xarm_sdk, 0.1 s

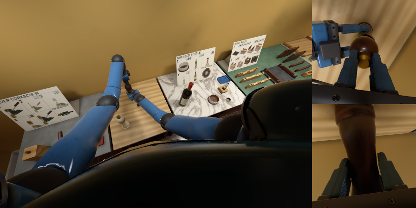R 685 74 95, 79 37 -50, -42 91 1, 46. L 686 75 219, 0 0 -100, 96 28 0, 24. Base. Camera 92 -17 897, 45 -12 -88, -26 -97 0
right.set_servo_cartesian([684.6, 74.2, 95.0, 179.2, 60.3, -155.6])
right.set_gripper_position(419)
left.set_servo_cartesian([685.6, 74.5, 219.4, 179.9, -0.1, 106.1])
left.set_gripper_position(217)
base.move(0.0, 0.0, 0.0)

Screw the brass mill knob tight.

right.set_servo_cartesian([684.1, 73.9, 92.8, 179.5, 60.0, -155.3])
right.set_gripper_position(333)
left.set_servo_cartesian([686.4, 74.4, 219.4, 179.9, -0.1, 79.3])
left.set_gripper_position(2)
